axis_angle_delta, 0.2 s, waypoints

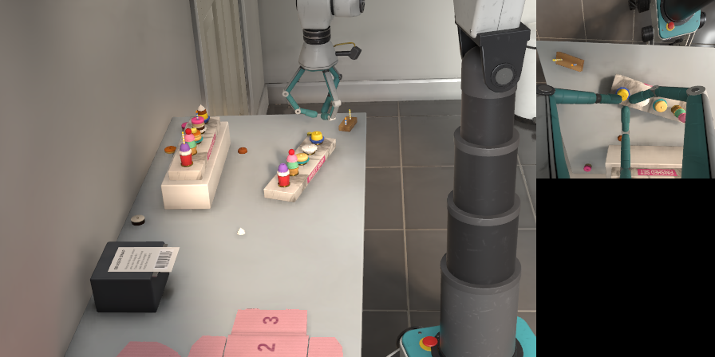R 255 -347 71, 0 0 -100, 68 73 1, 14, tips 0 -14 167, 11 6 167, -12 7 167. Base. Camera 589 1445 964, -10 -87 -49, -99 15 -8

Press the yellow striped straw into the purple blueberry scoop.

position: -8.7 -11.5 -3.0; rotation: -0.24 0.06 0.97 1.6; gripper: 1.4; thumb: 0.0 0.0 0.0; index: 0.0 0.0 0.0; middle: 0.0 0.0 0.0
base: 0.0 0.0 0.0
